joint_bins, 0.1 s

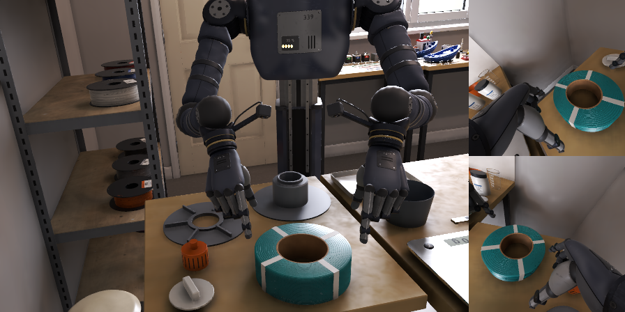R joints 37 14 -25 83 26 -71 31, 656 -109 93, -1 31 -95, 100 -1 -1, 72, tips 15 -12 123, 15 106 124, 6 44 74, -10 40 66, -22 39 59. L joints 43 12 -30 76 25 -70 31, 677 94 100, -1 -25 -97, -100 1 0, 72, tips 15 12 123, 15 -106 124, 6 -43 74, -10 -40 66, -22 -39 59. Torso joints 728. Base. Camera 1360 -28 502, -92 -14 -37, -12 99 -6

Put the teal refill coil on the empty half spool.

135 127 125 114 132 136 127 190 128 128 128 128 128 128 128 128 128 128 128 128 128 128 128 131 126 127 118 133 136 126 190 128 128 128 128 128 128 128 128 128 128 128 128 128 128 128 128 128 128 128
